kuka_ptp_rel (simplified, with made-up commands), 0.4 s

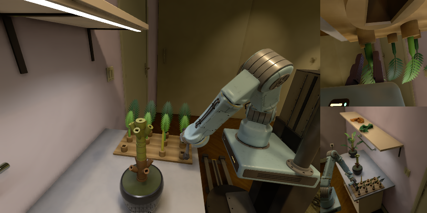R joints -63 50 -37 128 -56 37 140, 440 74 852, 27 -74 -61, 94 33 1, 23. Torso joints 500. Base. Camera 470 763 1313, 13 -91 -38, -99 -15 3

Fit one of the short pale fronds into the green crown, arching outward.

GRIP(1.0)
